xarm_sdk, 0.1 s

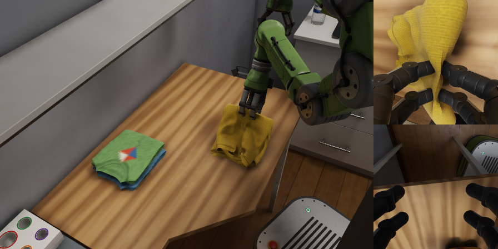R 522 -202 181, -6 21 -98, -97 -23 1, 69, tips 18 -43 146, 18 42 147, -18 42 147, -18 -43 147. L 333 141 94, -12 36 -92, 28 -88 -38, 0, tips 18 8 144, 18 -7 143, -18 -7 143, -18 9 143. Base. Camera -162 801 802, 57 -46 -68, -65 -75 -4
right.set_servo_cartesian([521.8, -202.2, 181.2, 179.6, 12.3, -76.5])
right.set_gripper_position(466)
right.move_thumb(18.3, -42.7, 146.3)
right.move_index(18.4, 42.4, 146.6)
right.move_middle(-18.4, 42.4, 146.7)
right.move_ring(-18.4, -42.6, 146.8)
left.set_servo_cartesian([332.7, 141.2, 94.0, -157.6, 0.1, 17.6])
left.set_gripper_position(0)
left.move_thumb(18.4, 8.4, 143.6)
left.move_index(18.4, -7.1, 143.1)
left.move_middle(-18.4, -7.5, 143.1)
left.move_ring(-18.4, 8.8, 143.3)
base.move(0.0, 0.0, 0.0)

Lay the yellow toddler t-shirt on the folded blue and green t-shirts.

right.set_servo_cartesian([520.3, -198.2, 181.3, 179.4, 14.4, -75.5])
right.set_gripper_position(468)
right.move_thumb(18.3, -42.9, 146.3)
right.move_index(18.4, 42.8, 146.6)
right.move_middle(-18.4, 42.8, 146.8)
right.move_ring(-18.4, -42.9, 146.8)
left.set_servo_cartesian([334.7, 141.5, 107.4, -159.4, 0.3, 17.7])
left.move_thumb(18.4, -16.7, 128.1)
left.move_index(18.4, 28.4, 117.6)
left.move_middle(-18.4, 28.5, 117.8)
left.move_ring(-18.4, -27.7, 117.7)
